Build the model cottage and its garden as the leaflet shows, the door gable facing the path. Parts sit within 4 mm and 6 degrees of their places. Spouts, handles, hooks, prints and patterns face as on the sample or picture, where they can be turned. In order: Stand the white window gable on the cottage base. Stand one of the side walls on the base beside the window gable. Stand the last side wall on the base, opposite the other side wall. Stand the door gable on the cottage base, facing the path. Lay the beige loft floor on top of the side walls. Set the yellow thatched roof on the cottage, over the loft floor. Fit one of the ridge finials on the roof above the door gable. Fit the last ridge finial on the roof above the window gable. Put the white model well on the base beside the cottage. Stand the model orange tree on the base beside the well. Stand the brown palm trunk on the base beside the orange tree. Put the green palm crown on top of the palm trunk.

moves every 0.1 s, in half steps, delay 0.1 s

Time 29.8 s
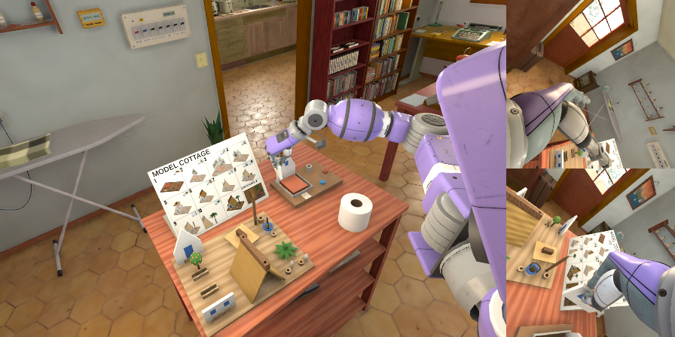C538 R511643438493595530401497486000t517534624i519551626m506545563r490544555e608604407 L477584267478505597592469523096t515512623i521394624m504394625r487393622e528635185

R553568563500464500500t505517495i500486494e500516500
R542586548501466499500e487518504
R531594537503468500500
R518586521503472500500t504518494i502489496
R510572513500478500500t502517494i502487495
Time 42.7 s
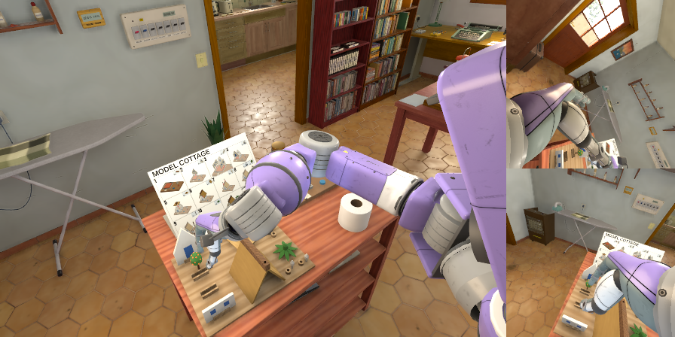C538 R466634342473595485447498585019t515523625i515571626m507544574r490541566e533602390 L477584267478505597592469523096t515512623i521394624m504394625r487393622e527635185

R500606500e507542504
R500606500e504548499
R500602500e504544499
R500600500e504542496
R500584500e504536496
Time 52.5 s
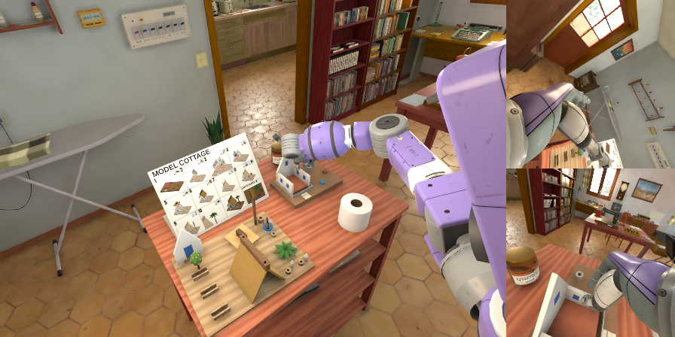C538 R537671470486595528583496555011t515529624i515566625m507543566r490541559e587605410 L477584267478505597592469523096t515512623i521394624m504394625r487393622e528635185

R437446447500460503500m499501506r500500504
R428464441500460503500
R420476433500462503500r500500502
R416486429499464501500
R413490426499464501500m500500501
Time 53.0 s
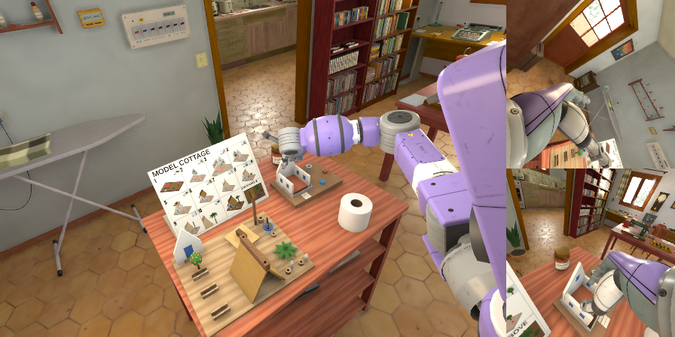C538 R521658457476595521560497580020t515523624i515571625m506544573r490541565e590603410 L477584267478505597592469523096t515512623i521394624m504394625r487393622e528635185

R413490426499466501500
R413490426500466503500
R412490427500464503500
R413490429500464503500
R412488427499466501500e446506494
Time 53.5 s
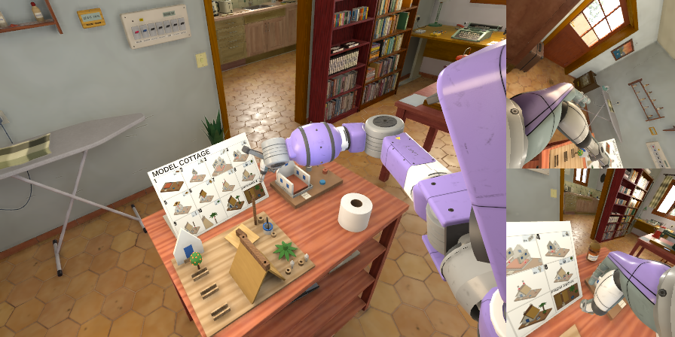C538 R498655438469594512532498595020t515523624i515571625m506543574r490541566e580605410 L477584267478505597592469523096t515512623i521394624m504394625r487393622e528635185

R414490427499466501500e444500491
R413488429500466503500
R413490426500464503500
R414490427500466503500
R413490429499466501500
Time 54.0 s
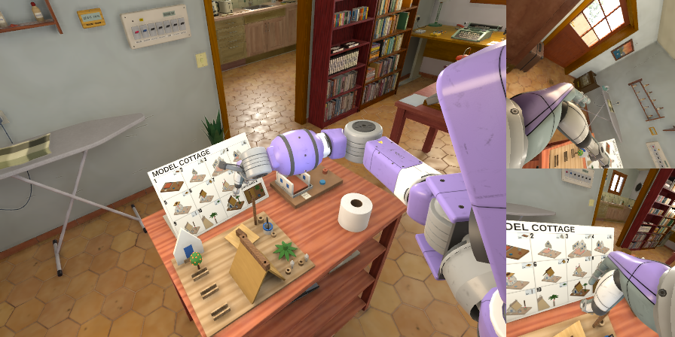C538 R477653421466594503505499600020t515523624i515571625m506543574r490541566e565607407 L477584267478505597592469523096t515512623i521394624m504394625r487393622e528635185

R413490429499466501500
R412490427500466503500
R412490427499466504500e439498470
R414492430499464504500
R420498433500464503500
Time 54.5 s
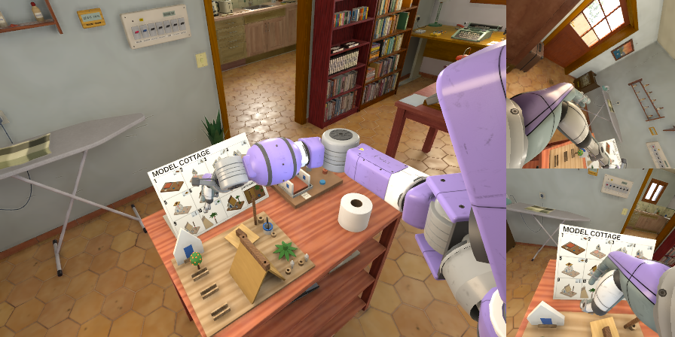C538 R452650400466593491472499596020t515523624i515571625m506543574r490541566e549608401 L477584267478505597592469523096t515512623i521394624m504394625r487393622e528635185

R435514446500468503500
R455526463500474503500
R475534480499482501500
R492530491500490500500
R500520500
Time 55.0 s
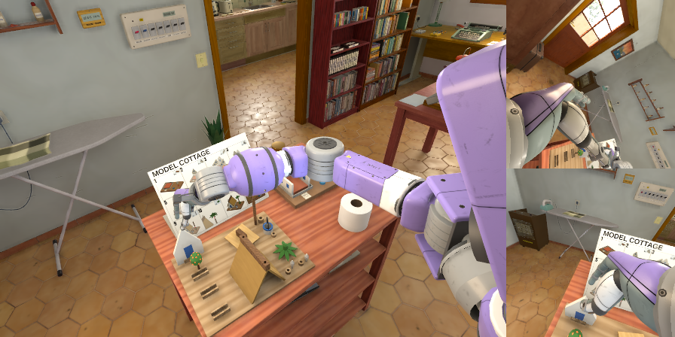C538 R437653387468593482448499586020t515523624i515571625m506543574r490541566e539610395 L477584267478505597592469523096t515512623i521394624m504394625r487393622e528635185

hold
hold
hold
hold
R499514501t500504500i500496500
R497528503500500503500
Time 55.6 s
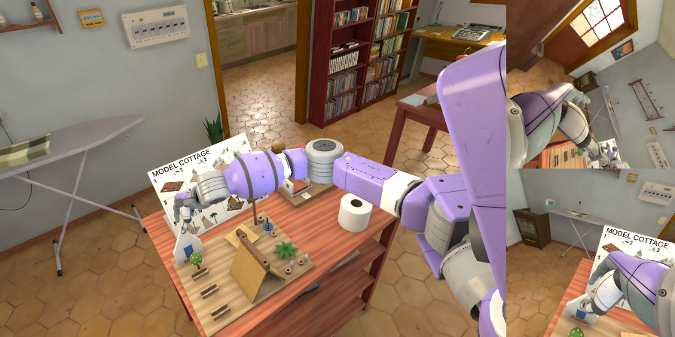C538 R437656387468593481447499585020t515523624i515571625m506543574r490541566e539611395 L477584267478505597592469523096t515512623i521394624m504394625r487393622e528635185

R499538501t500504500i500496500
R500538503t500504500i500496500
R500534500i500496500e497506497
R500524500t500503500i500495500
Rt500504500i500495500
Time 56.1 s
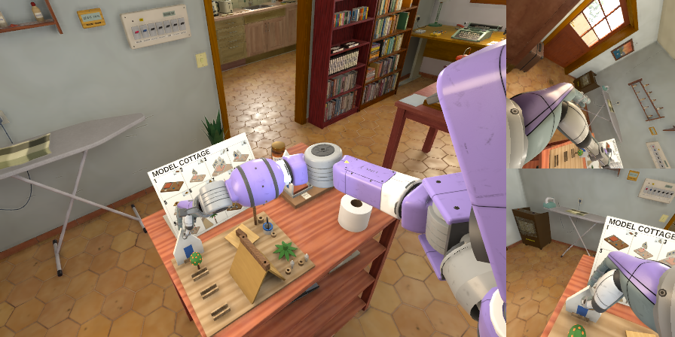C538 R437665388467593481447498585010t515529624i516565625m506544574r490541566e540614394 L477584267478505597592469523096t515512623i521394624m504394625r487393622e528635185

R500504500i500495500
R500500500t500504500i500495500
Rt499504500i500495500
Ri500495500
Rt500504500i501495500
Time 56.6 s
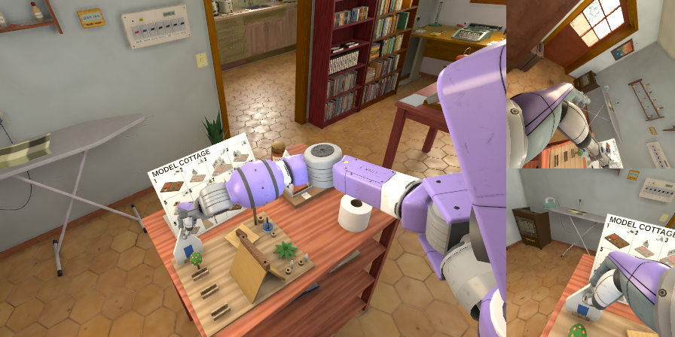C538 R437666388467593481447498585001t515534624i516557626m506544574r490541566e539614394 L477584267478505597592469523096t515512623i521394624m504394625r487393622e528635185

Rt500501500
Rt501505499i501495498m500500499r500500499
Rt501510497i501490496m500500497r500500497
Rt501514495i502488495
R500498500t501513495m500500497r500500497
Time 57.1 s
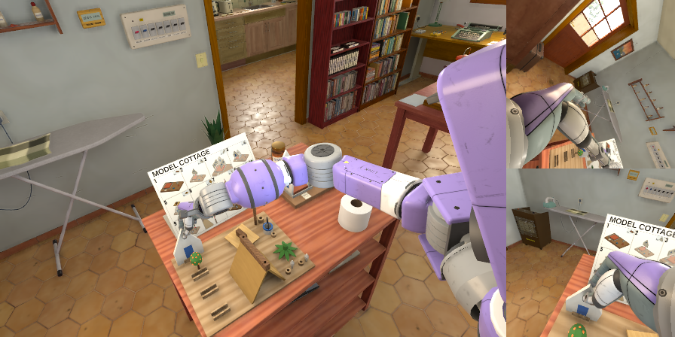C538 R437666388467593481447498585000t515535625i516555626m506544573r490541565e539614394 L477584267478505597592469523096t515512623i521394624m504394625r487393622e528635185

R500482500t501513495i502487495m500500497r500500497
R500464500t501513496m500500497
R500444500m500500497r500500497
R501430501
R508412506t502513496m500500497r500501497
